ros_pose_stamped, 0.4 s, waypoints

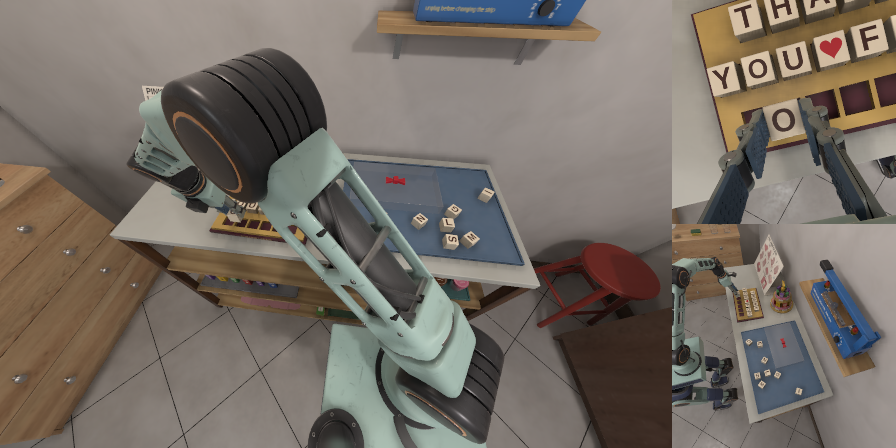R 383 508 905, 34 -1 -94, -3 -100 0, 33. Base. Camera -7 144 1431, 59 7 -81, 12 -99 0
pose: {position: {x: 0.3833, y: 0.5077, z: 0.9053}, orientation: {x: 0.985, y: -0.015, z: 0.174, w: 0.004}}
gripper: {position: 0.0329}
base: {forward: 0.0000, left: 0.0000, turn_left: 0.000}

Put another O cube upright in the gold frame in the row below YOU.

pose: {position: {x: 0.3836, y: 0.5053, z: 0.9004}, orientation: {x: 0.985, y: -0.019, z: 0.174, w: 0.005}}
gripper: {position: 0.0276}
base: {forward: -0.0001, left: -0.0001, turn_left: 0.000}
